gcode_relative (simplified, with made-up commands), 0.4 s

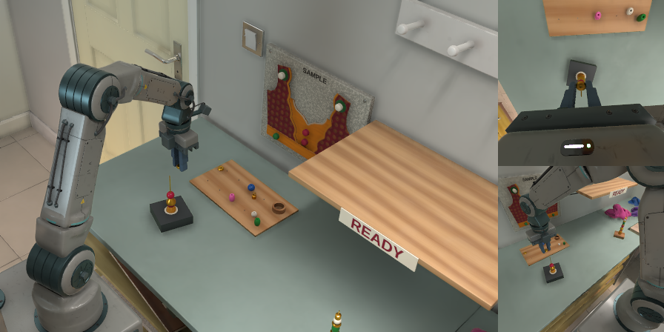R 500 150 1041, 1 -1 -100, 0 -100 1, 19. Base. Camera -308 -917 2101, 56 55 -62, 73 -68 4

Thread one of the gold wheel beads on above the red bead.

G91 G1 X-18.2 Y1.0 Z-3.4 A0.5 B-0.2 C0.0 S0.1
